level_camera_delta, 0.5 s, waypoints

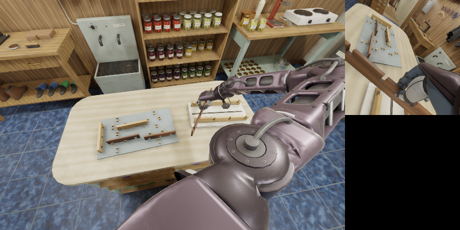R 156 543 429, 0 100 0, -90 0 43, 3, tips 13 32 105, 19 47 106, 6 47 106, -8 34 49, -17 32 45. Base. Head -44 55. Camera 679, 0 82 58, 100 0 0

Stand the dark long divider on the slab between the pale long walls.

R523501511500536499497t502519491i498489496m499492496r500500500l500500500 B500500500 E500500
